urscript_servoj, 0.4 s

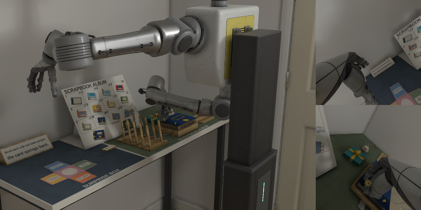R joints 7 2 -26 97 -33 -110 97, 493 -227 72, 1 0 -100, 20 -98 0, 16, tips 16 34 134, 26 63 134, 7 70 135, -11 47 60. L joints 26 87 -36 127 51 -58 57, 575 421 338, 0 0 -100, -100 0 0, 104, tips 9 10 133, 25 -112 135, 6 -113 135, -11 -113 131. Torso joints 888. Base. Camera -760 1417 766, 59 -75 -29, -79 -62 0
servoj([0.1153, 0.0265, -0.4552, 1.7001, -0.5831, -1.9140, 1.6847]) # right
rq_move(215) # right
set_thumb([0.016, 0.034, 0.134]) # right
set_index([0.026, 0.063, 0.134]) # right
set_middle([0.007, 0.070, 0.135]) # right
set_ring([-0.011, 0.047, 0.060]) # right
servoj([0.4576, 1.5122, -0.6345, 2.2095, 0.8880, -1.0142, 0.9975]) # left
rq_move(0) # left
set_thumb([0.009, 0.010, 0.133]) # left
set_index([0.025, -0.112, 0.135]) # left
set_middle([0.006, -0.113, 0.135]) # left
set_ring([-0.011, -0.113, 0.131]) # left
set_torso([0.888])
set_base([0.000, 0.000, 0.0000])

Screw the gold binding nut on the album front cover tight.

servoj([0.1171, 0.0194, -0.4485, 1.6903, -0.5862, -1.9252, 1.6963]) # right
rq_move(195) # right
set_thumb([0.015, 0.030, 0.133]) # right
set_index([0.026, 0.068, 0.134]) # right
set_middle([0.007, 0.075, 0.134]) # right
set_ring([-0.012, 0.046, 0.060]) # right
servoj([0.4571, 1.5126, -0.6344, 2.2078, 0.8898, -1.0123, 0.9959]) # left
set_base([0.000, 0.000, 0.0006])
